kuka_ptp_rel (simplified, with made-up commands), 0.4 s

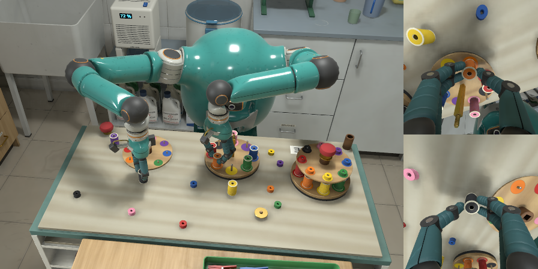R joints 118 88 -74 107 -75 94 29, 491 -305 52, 0 0 -100, -96 -29 0, 22, tips 0 -20 146, 12 19 147, -12 19 147. L joints 144 33 -90 89 -63 83 -45, 444 -78 70, 0 0 -100, -61 -79 -1, 19, tips 0 18 145, 12 -17 146, -12 -19 146. Torso joints 357. Base. Camera 1326 -158 920, -76 3 -65, 3 100 1

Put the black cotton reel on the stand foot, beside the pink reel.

R: GRIP(3.2)
R: SET_thumb({thumb_x 0.0, thumb_y 12.2, thumb_z -5.5})
R: SET_index({index_x 0.0, index_y -9.9, index_z -3.8})
R: SET_middle({middle_x 0.0, middle_y -9.7, middle_z -3.8})
L: GRIP(3.6)
L: SET_thumb({thumb_x 0.0, thumb_y -2.2, thumb_z -1.1})
L: SET_index({index_x 0.0, index_y 1.2, index_z -0.9})
L: SET_middle({middle_x 0.0, middle_y 1.6, middle_z -0.4})
